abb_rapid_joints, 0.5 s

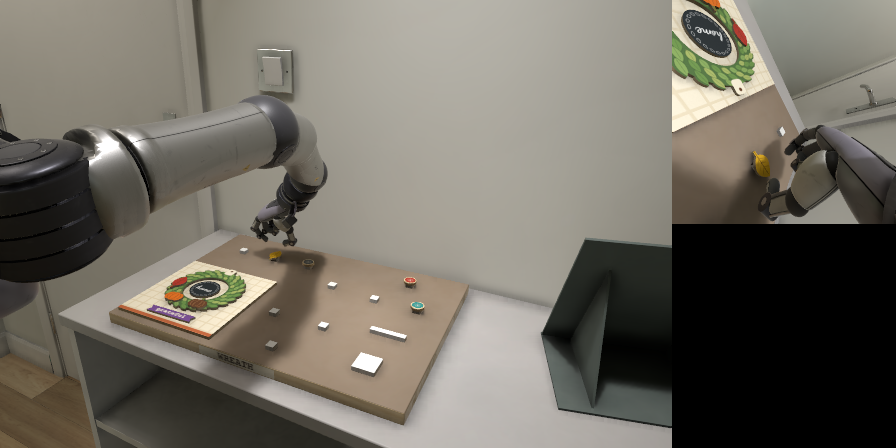R joints 98 11 36 49 2 -43 -103, 631 -24 58, 23 0 -97, 0 100 0, 23, tips 14 15 90, 14 64 92, 5 37 62, -8 34 55. Torso joints 776. Base. Camera -170 -552 495, 83 40 -38, 44 -90 0
MoveAbsJ [97.7,11.0,36.2,49.1,1.6,-42.8,-103.3], vmax, fine, tool0;
g_MoveTo 22.8;
Set_thumb [13.7,15.0,90.5];
Set_index [13.7,64.0,91.7];
Set_middle [5.2,36.7,61.9];
Set_ring [-8.4,34.0,55.0];
Set_torso [776.0];
Set_base [0.0,0.0,0.0];

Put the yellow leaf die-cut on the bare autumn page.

MoveAbsJ [94.1,10.1,36.9,45.9,1.7,-42.2,-104.9], vmax, fine, tool0;
g_MoveTo 22.9;
Set_thumb [13.7,14.8,90.5];
Set_index [13.9,64.0,91.8];
Set_middle [5.2,36.6,61.3];
Set_ring [-8.3,34.1,54.8];
Set_base [-0.1,0.0,0.0];
